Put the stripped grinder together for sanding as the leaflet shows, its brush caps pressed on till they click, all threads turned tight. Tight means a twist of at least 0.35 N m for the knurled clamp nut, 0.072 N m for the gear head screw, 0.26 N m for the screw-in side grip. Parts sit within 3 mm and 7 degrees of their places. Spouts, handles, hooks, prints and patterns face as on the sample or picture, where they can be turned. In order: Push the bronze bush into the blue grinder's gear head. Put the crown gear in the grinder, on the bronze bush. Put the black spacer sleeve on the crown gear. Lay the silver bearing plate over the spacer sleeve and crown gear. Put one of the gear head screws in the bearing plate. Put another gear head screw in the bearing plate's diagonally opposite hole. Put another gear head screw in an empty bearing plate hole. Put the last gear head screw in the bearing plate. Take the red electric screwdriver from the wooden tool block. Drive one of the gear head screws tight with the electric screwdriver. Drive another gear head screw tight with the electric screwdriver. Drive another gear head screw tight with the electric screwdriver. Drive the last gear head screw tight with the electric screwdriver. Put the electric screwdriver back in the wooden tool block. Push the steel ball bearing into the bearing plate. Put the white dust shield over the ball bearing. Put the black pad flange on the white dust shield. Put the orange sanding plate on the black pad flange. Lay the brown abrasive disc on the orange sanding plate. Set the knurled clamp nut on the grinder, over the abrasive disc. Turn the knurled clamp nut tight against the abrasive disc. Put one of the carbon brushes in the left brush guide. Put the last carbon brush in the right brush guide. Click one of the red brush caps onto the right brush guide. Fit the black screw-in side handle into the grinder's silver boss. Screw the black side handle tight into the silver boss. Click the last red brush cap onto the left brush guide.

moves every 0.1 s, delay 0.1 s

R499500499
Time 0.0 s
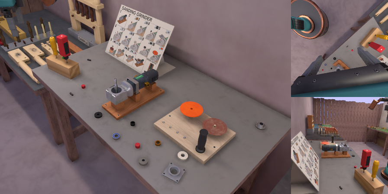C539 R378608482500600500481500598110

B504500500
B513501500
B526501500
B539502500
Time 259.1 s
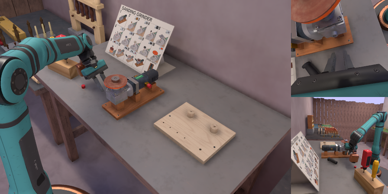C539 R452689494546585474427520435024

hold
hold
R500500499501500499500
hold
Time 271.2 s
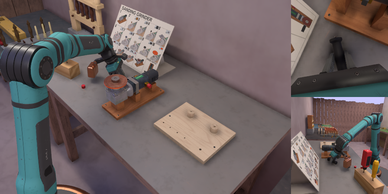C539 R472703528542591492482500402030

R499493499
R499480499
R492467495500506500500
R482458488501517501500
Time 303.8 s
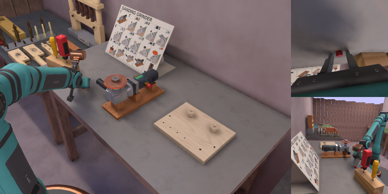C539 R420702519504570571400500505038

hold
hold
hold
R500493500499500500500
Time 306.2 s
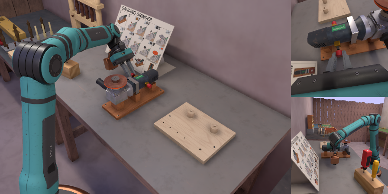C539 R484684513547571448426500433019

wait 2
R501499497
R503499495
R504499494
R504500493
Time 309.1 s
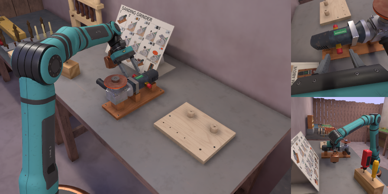C539 R484677514548571448426501433060

R493449506
R497455501
R499466499
R499480498
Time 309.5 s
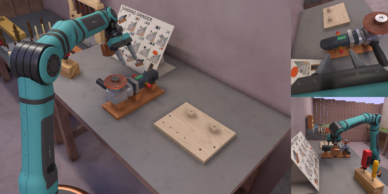C539 R481662516548571448426501433060

hold
R499497499
hold
hold
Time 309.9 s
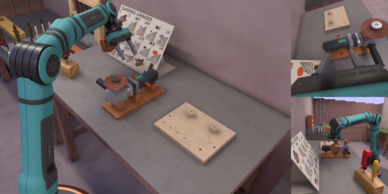C539 R481658516548571448426501433060

hold
hold
hold
hold
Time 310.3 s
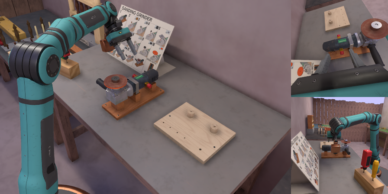C539 R481658516548571448426501433060

hold
hold
hold
hold
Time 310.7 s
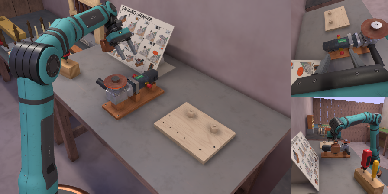C539 R481658516548571448426501433060

done
